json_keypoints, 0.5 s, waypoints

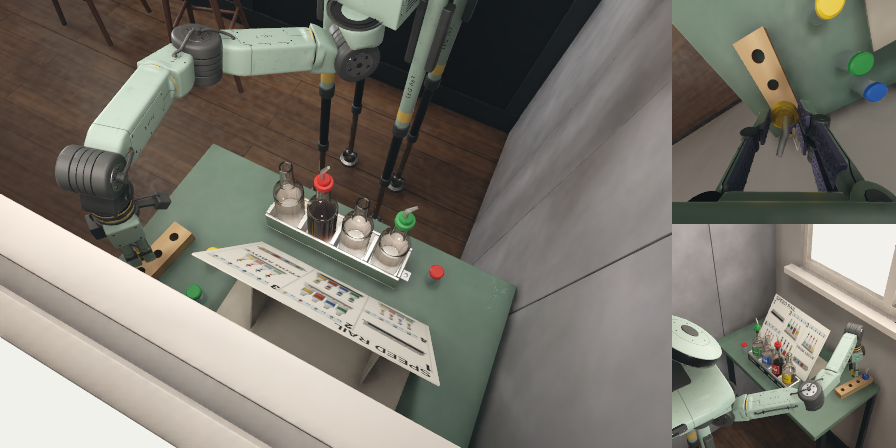R 876 -90 122, 13 -7 -99, 45 90 0, 33. Base. Camera 932 362 847, -40 -20 -90, -54 84 5
{"arm": {"points": [860.5, -82.2, 240.3, 864.2, -114.1, 121.6, 888.0, -66.3, 121.5]}, "base": [0.0, 0.0, 0.000]}

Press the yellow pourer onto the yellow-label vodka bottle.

{"arm": {"points": [797.1, -40.3, 290.2, 791.9, -59.5, 171.4, 812.4, -53.1, 171.4]}, "base": [-0.1, -0.1, 0.000]}
